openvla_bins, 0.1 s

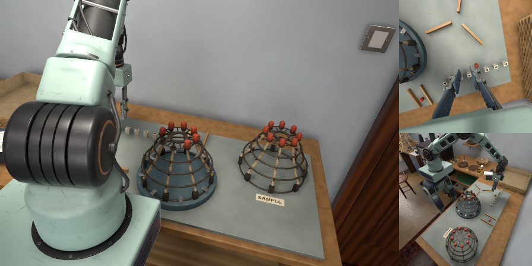R -292 -73 1019, -8 83 56, -95 -23 21, 29. Base. Camera 686, 8 -82 -57

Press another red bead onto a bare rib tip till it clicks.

120 135 141 127 126 128 53 128 128 128
